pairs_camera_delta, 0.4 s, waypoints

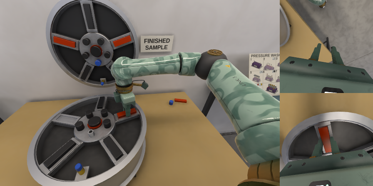R -62 87 501, 0 83 56, 42 51 -75, 25. L -503 258 80, 0 83 56, -67 41 -61, 35. Base. Head -32 34. Camera 527, 0 -83 -56

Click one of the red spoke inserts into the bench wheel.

R: position x=+0 y=+10 z=+7 rotation rx=-0.2 ry=+0.0 rz=-0.1 grip=-25 | L: position x=+0 y=+0 z=+1 | base forward=+0 left=+0 turn_left=+0.0
